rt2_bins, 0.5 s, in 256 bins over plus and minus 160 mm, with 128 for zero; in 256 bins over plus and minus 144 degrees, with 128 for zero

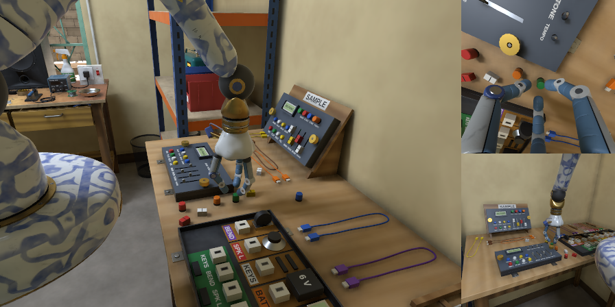R 481 111 43, 0 1 -100, 99 -10 0, 26, tips 0 -21 147, 18 11 147, -18 11 146. Base. Camera 270 -465 426, 30 85 -43, 95 -32 1

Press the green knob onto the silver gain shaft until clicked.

0 133 128 109 128 128 128 216 128 131 128 127 126 128 130 126 128 128 128 128
